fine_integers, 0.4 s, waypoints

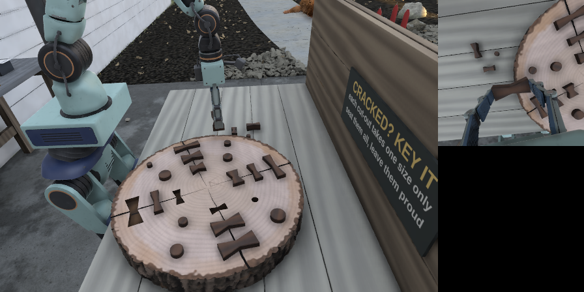R 418 42 134, 1 1 -100, 14 -99 -1, 89. Base. Camera 501 -721 574, -9 80 -59, 100 5 -8
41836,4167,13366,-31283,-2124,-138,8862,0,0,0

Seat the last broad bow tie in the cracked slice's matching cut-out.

33835,-7779,14908,-31216,-3520,-5,7891,-7,0,0
